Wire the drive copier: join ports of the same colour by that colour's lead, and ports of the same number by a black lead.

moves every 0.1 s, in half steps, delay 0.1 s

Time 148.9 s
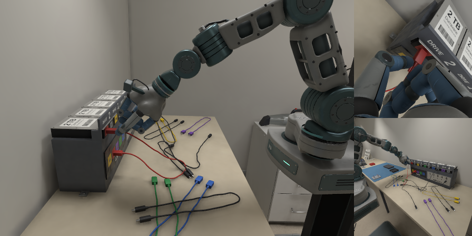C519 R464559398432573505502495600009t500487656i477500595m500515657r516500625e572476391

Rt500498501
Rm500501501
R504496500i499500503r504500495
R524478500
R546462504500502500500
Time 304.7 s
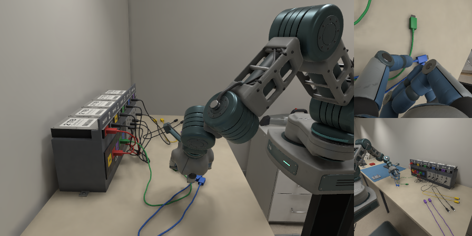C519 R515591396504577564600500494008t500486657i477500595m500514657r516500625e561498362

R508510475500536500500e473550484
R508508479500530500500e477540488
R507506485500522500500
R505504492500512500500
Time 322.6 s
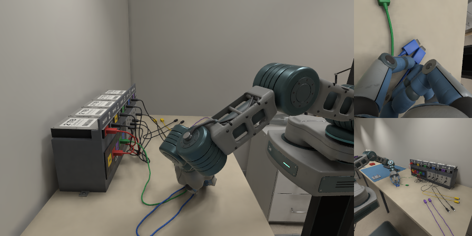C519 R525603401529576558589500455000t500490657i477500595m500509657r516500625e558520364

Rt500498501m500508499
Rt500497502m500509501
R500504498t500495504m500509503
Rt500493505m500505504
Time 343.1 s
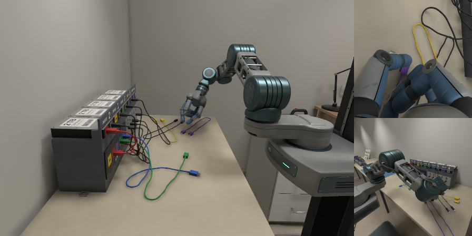C519 R518591512460577450422499562013t500484658i477500595m500516657r516500625e568512496

R532512569498476500500e517514608
R522508548498482500500e517514576
R510504525
R503502508
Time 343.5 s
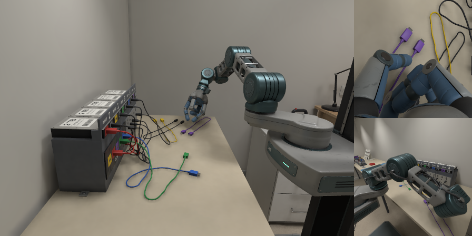C519 R523593523468576444414501551013t500484658i477500595m500516657r516500625e572514513

hold
hold
Rt500502500m500498500
hold
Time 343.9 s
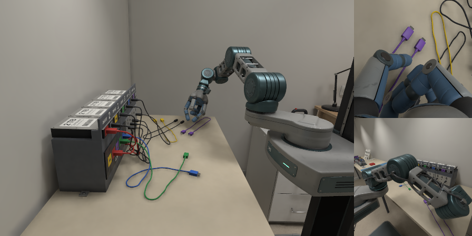C519 R523593523467576444414500551012t500485658i477500595m500515657r516500625e572514513

hold
hold
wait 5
R485514483500498500500e487492487
R473526468502496500500
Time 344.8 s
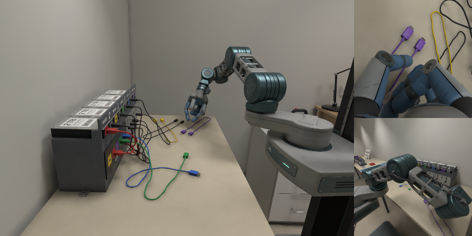C519 R522594522467576444414500551009t500486658i477500595m500514657r516500625e571513512

R467534461502494500500
R475536466
R484536479
R489530485
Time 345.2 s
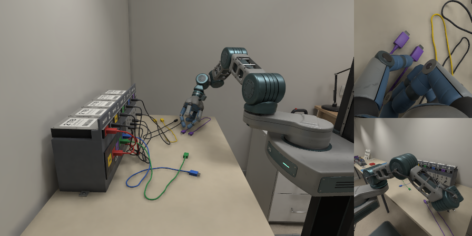C519 R517601515469577444412500548009t500486658i477500595m500514657r516500625e565516507

R495518494
hold
hold
Rm500479487
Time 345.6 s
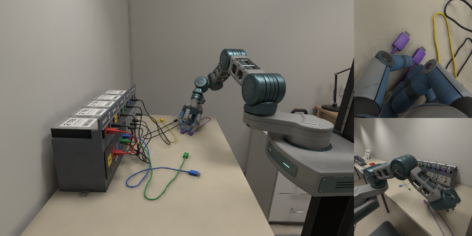C519 R516603514469577444412500548008t500487657i477500595m500514657r516500625e564517507

Rt500521489
Rt500522488m500481487
Rm500488489
hold
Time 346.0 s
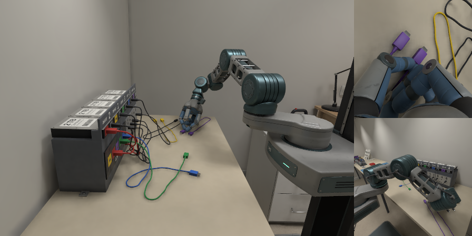C519 R516604514469577444413500549000t500492656i477500595m500504651r516500625e564517507

Rm500487490
hold
hold
hold
R504482504
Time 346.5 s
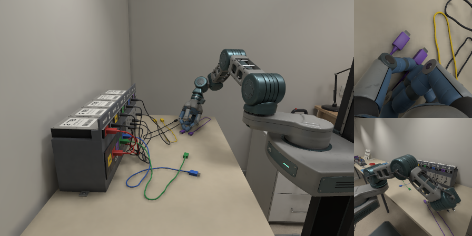C519 R516604514469577444413500549000t500493655i477500595m500505651r516500625e564517506

R505468506
R505474506t500516490
hold
hold
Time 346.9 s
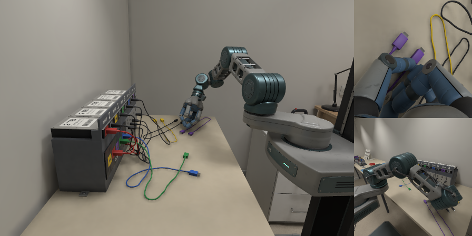C519 R517599515469577444413500549000t500493655i477500595m500505651r516500625e565514507

hold
Rt500497501m500509507
Rt500494502
hold
Rt500496501
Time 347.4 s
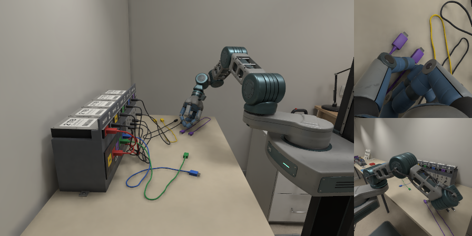C519 R517599515469577444413500549003t500489657i477500595m500511656r516500625e565514507

hold
hold
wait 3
R498504500500508500500
R496512498500514500500
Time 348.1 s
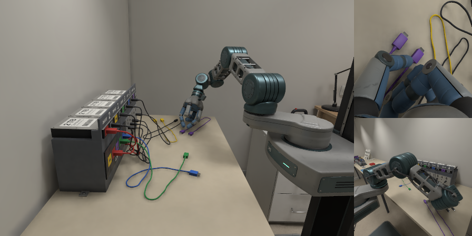C519 R517599515468577444413500549008t500486657i477500595m500513657r516500625e566514507

R495522494500512500500
R495526492
R496518496
hold
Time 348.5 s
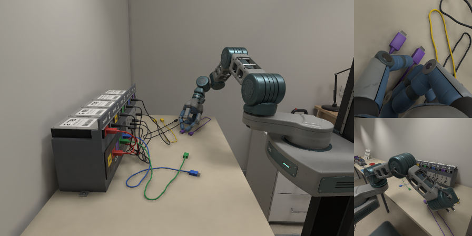C519 R516603514465577446416500555008t500487657i477500595m500513657r516500625e565515505

hold
Rt500521490m500480487
Rt500522489m500479487
hold
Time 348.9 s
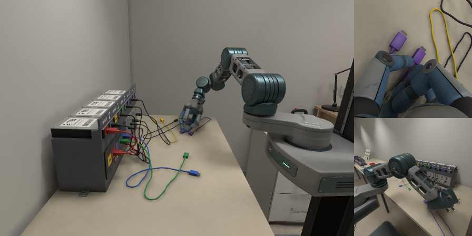C519 R516604514465577446416500555000t500492656i477500595m500510656r516500625e565515505

Rm500480487
hold
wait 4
R502480502
R503456506
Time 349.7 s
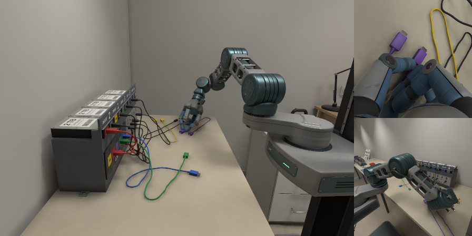C519 R516603514465577446416500555000t500493656i477500595m500511656r516500625e565514505

R505448508
R507458509
R505476506t500514491
hold
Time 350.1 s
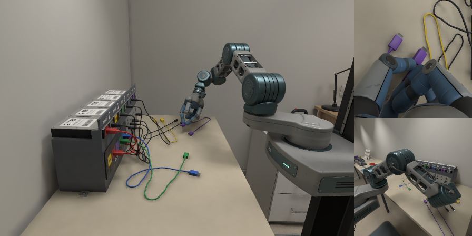C519 R517594516465577447416500555000t500494656i477500595m500512656r516500625e567509505

hold
hold
R492488471500510502500
R483474438500520502500
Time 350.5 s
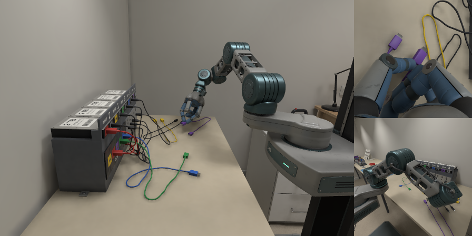C519 R516593515463576447418500557000t500493656i477500595m500512656r516500625e567508503

R480464412500526500500
R478462404500530500500
R478462404500530500500e500436380
R477460400500530500500e503442378
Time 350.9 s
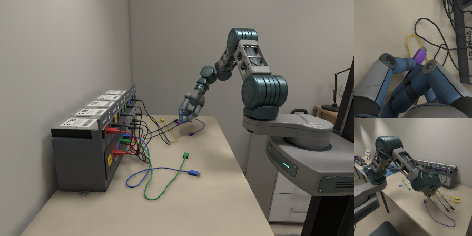C519 R511585495452576456432499573000t500494656i477500595m500512656r516500625e566493479

R477460400500530500500
R476462402500530500500
R475466399498530500500
R473468397498530500500
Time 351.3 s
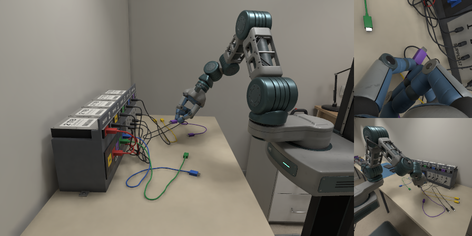C519 R506577474443576468450499587000t500494656i477500595m500512656r516500625e568481453

R473472397500530500500
R475476397500528500500
R473482395500528500500
R471486395500530500500
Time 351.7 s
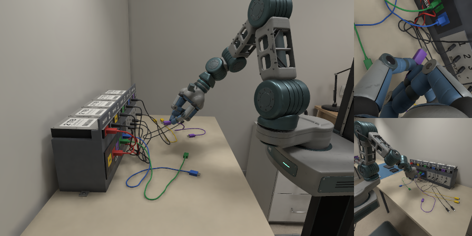C519 R500572452437576482470499595000t500494656i477500595m500512656r516500625e571474428

R471488393500528500500e536488389
R471490395502528500500e539494397
R469492399502528500500e536496411
R464494411500524500500e526500432
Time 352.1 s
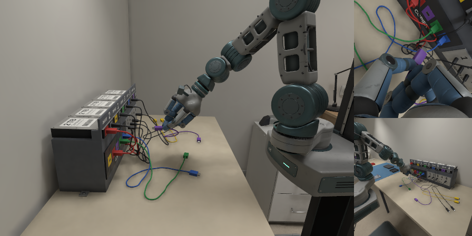C519 R493570430435576496491498600000t500494656i477500595m500512656r516500625e579472406

R475496446500514500500
R492498479
R498500502500502500500
R500500502
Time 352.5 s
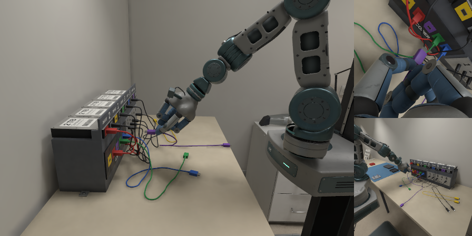C519 R490570424435576500498498600000t500494656i477500595m500512656r516500625e580472402

hold
hold
R475504506500502500500
R451506508
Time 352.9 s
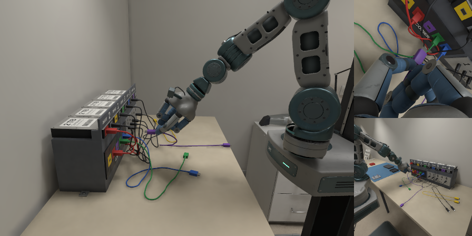C519 R488570424435576501498498600000t500494656i477500595m500512656r516500625e579473402

R437508507502502500500
R439506505
R446504501500502502500
R450506500
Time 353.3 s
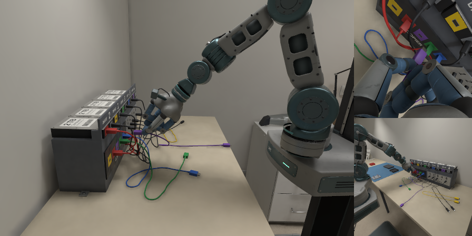C519 R475571425435576502500497600000t500494656i477500595m500512656r516500625e569475405

R460514495
R475524490
R487532487
R493534485
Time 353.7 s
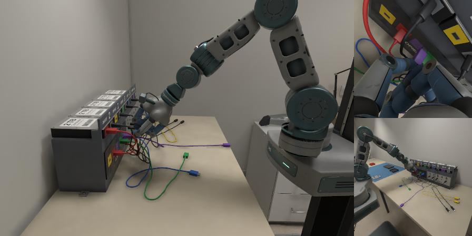C519 R469576423434576502500497600000t500494656i477500595m500512656r516500625e562478406

R497534490
R499530494
R500518496
hold
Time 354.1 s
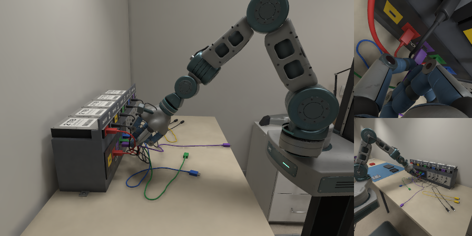C519 R468582422434575502500497600000t500494656i477500595m500512656r516500625e559481407

hold
hold
R494504505498500498500
R487508507
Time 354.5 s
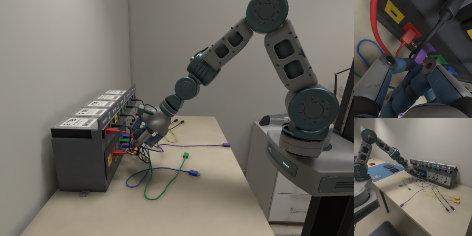C519 R468582422435576502500498600000t500494656i477500595m500512656r516500625e558481407

R483512509498500500500
R485510507
hold
hold
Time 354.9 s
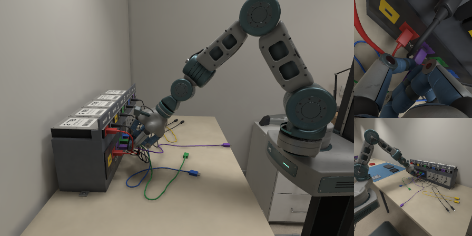C519 R466584423435576501500499600000t500494656i477500595m500512656r516500625e555482409

R498500500
hold
hold
R496498500
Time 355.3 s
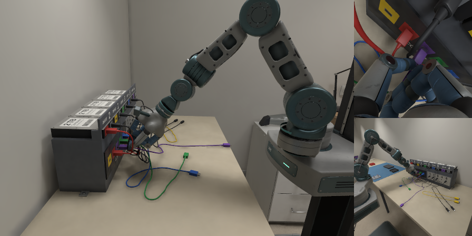C519 R466584423435576501500499600000t500494656i477500595m500512656r516500625e555482409

R494498499
R488498499
R482500498
R478500500
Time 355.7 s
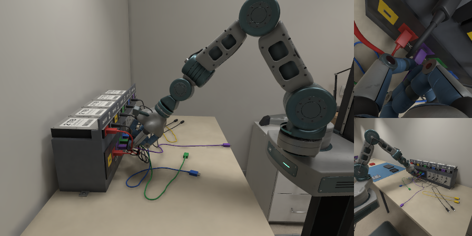C519 R464584423435576501500499600000t500494655i477500595m500512656r516500625e554483409

R476500500
R480500500
hold
hold
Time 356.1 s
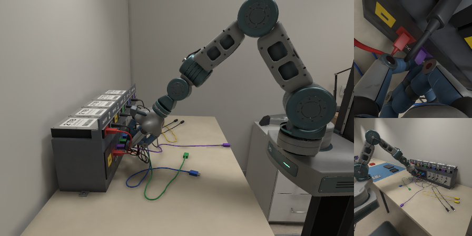C519 R463584423436576501500499600000t500494655i477500595m500512656r516500625e554483409

R496500500t500509495i499500501m500487493r502500497
R506500501
R508500501
hold
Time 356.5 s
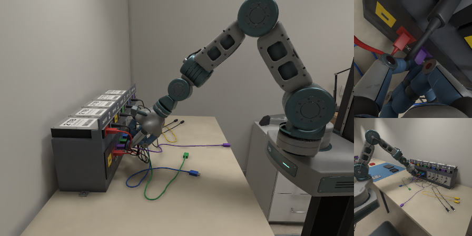C519 R464584423435576501500499600000t500494655i477500595m500512657r516500625e555483409

R504502500t500508495
Rt500505497m500492495
Rt500498500m500501500
hold
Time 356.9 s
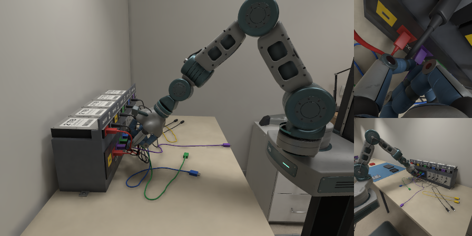C519 R464584423435576501500499600000t500495655i477500595m500512656r516500625e555483409

Rt500498500
Rt500498500m500502501
Rt500497501m500503501
Rt500497501
Rt500496502
hold
Rt500497501
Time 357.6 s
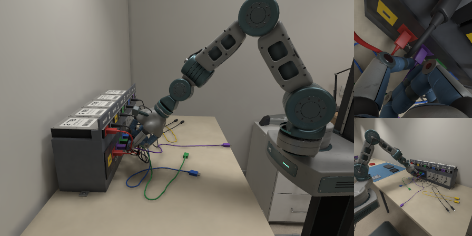C519 R464584423435576501500499600008t500489656i477500595m500516657r516500625e555482409

Rt500497501
hold
Rt500497501
Rt500497501
R504496500i499500503r504500495
R522476506
R545454512r504500496
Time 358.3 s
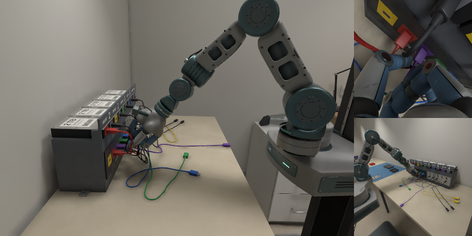C519 R465583423435576501500499600012t500485658i477500595m500516657r516500625e557481409

R571448514
R587456514500502500500
R587472514500510498500
R579488515498520498500
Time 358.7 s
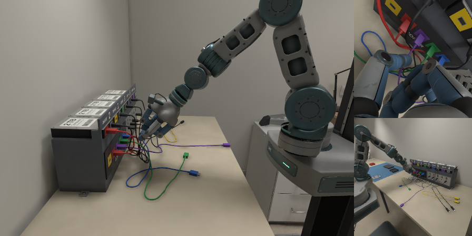C519 R481573426434575502502498600012t500484658i477500595m500516657r516500625e573474405

R557502517498530498500
R536508519500536498500
R525510518500538498500
R525510516500540500500
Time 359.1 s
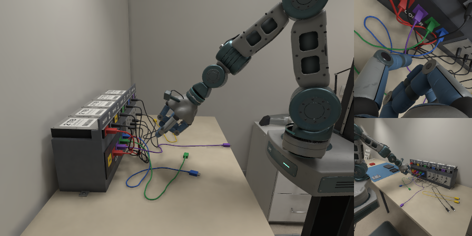C519 R492573430437576516523499597012t500484658i477500595m500516657r516500625e579472400

R525510516500540500500
R525510516502538498500
R523510518502538498500
R523510518500538500500
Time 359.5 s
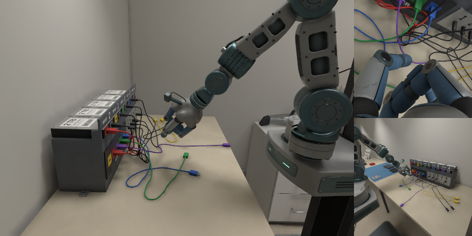C519 R497576434444576533550499587012t500484658i477500595m500516657r516500625e579473396

R523510518500538500500
R523508518500540500500
R523510518500540500500
R523510518500538500500r504500495
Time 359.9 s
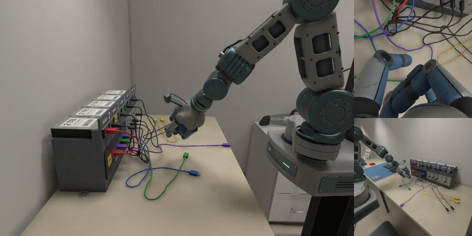C519 R502577438455576547572500569012t500484658i477500596m500516657r516500625e576475393

R522510520500538498500
R522510520500538498500
R521510518502538500500
R520508520502538500500
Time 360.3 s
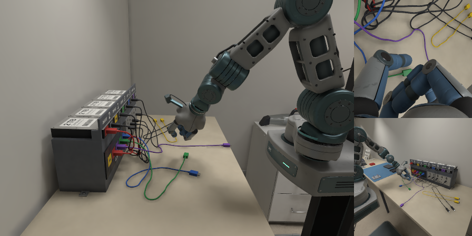C519 R508580443471577557589500546012t500484658i477500595m500516657r516500625e570478392

R522508520500538500500
R522510520500538500500
R522510520500538498500
R520510522500538498500
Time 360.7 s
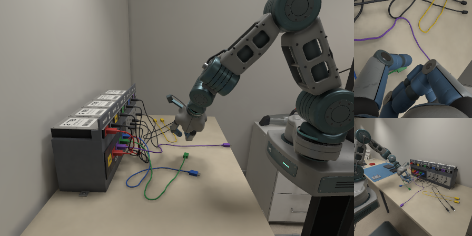C519 R513581447488576564598500519012t500484658i477500595m500516657r516500625e564481392

R520510522500538500500e471522506
R522508522500538500500
R522508522500538500500
R520510524500538500500
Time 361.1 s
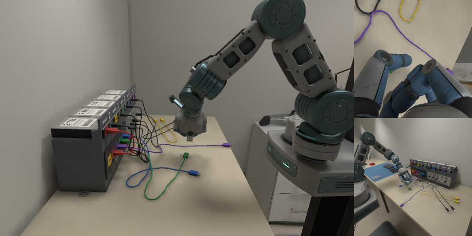C519 R518583451506576564600499491012t500484658i477500595m500516657r516500625e557485394

R520510524500538500500
R522508522500538500500
R522510522500538500500
R522510524500538500500
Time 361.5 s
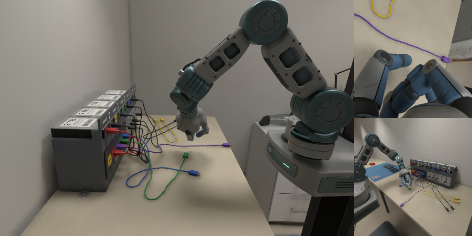C519 R523585456524577560593500463012t500484658i477500595m500516657r516500625e550489398

R522510524500538500500
R522510524500538500500
R522508524500538500500
R522508524500538500500
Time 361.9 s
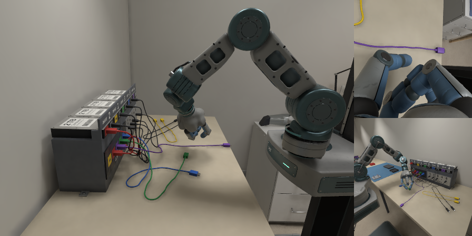C519 R528588461539577551579500439012t500484658i477500595m500516657r516500625e544492405

R524510524500538500500
R524510524500538500500
R524510524500538500500
R524508526500538500500
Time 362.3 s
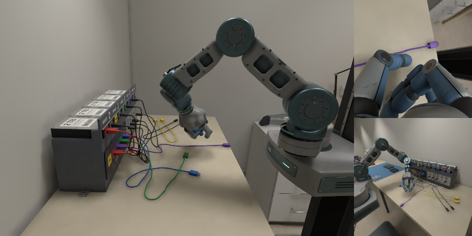C519 R534590465552577538559500419012t500484658i477500595m500516657r516500625e540498412

R524508526500538500500
R524510526500538500500
R524510524500536500500
R522510522500534500500
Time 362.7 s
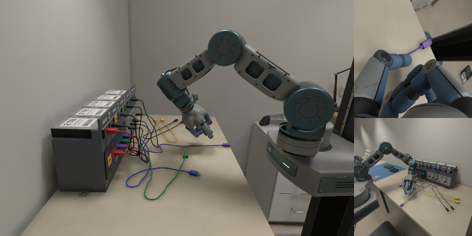C519 R539592470560577522534500406012t500484658i477500595m500516657r516500625e538505421

R519506518500528500500
R513504513500520500500
R507502507500510500500
hold
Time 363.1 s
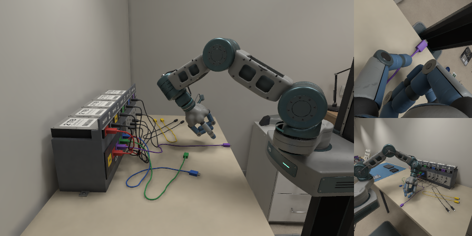C519 R542593473563577510516500401012t500484658i477500595m500516657r516500625e536508427

hold
hold
Rt500504500m500496500
hold
hold
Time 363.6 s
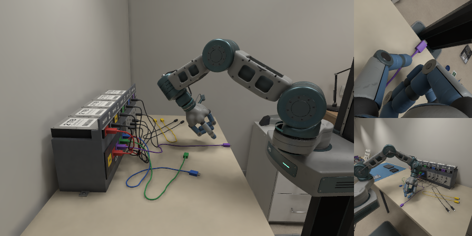C519 R543593473563577510515500401009t500486658i477500595m500514657r516500625e536508427

hold
hold
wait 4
R520514502500506498500
R540528503500512498500
